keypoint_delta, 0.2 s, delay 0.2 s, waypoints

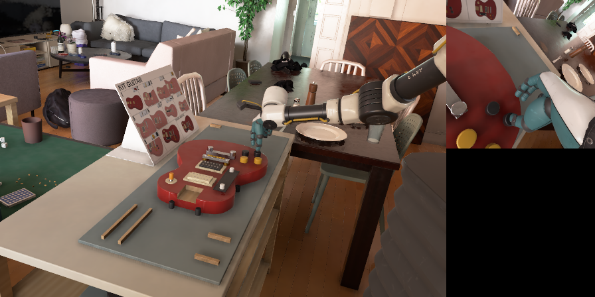R 165 519 1257, -1 100 -1, -8 1 100, 35, tips 14 21 125, 24 71 126, 6 71 126, -10 40 66, -22 39 59. Base. Camera 604, 3 40 92, 100 -9 0

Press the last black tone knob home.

R504495478501501508503499500t502504500i500501500m500500500r500500500l500501499 B500499499
